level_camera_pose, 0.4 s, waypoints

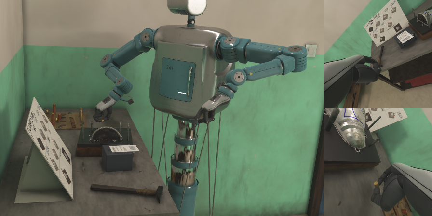R -275 631 2019, -18 97 17, -79 -4 -61, 0, tips 17 35 106, 18 58 108, 6 40 64. L 211 483 1555, 0 100 0, 83 0 55, 0, tips 33 -78 95, 29 -110 121, 5 -40 64. Base. Camera 1535, 2 26 97, 100 -6 0
R431658755482597517421496439000t500500500i500500500m500500500 L553621639500600500583500555000t500500500i500500500m500500500 B500500500

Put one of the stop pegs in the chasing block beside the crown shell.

R435654744505598482412496454000t501503498i501497499
